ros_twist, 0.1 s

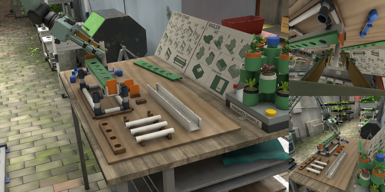R 803 292 193, 71 -41 -58, 50 87 0, 38. Base. Camera 476 -1287 628, 29 87 -39, 93 -35 -7

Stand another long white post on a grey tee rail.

twist: {linear: {x: -0.073, y: 0.036, z: 0.055}, angular: {x: 0.00, y: 0.00, z: 0.00}}
gripper: {position: 0.038}
cmd_vel: {linear: {x: 0.000, y: 0.000}, angular: {z: 0.00}}
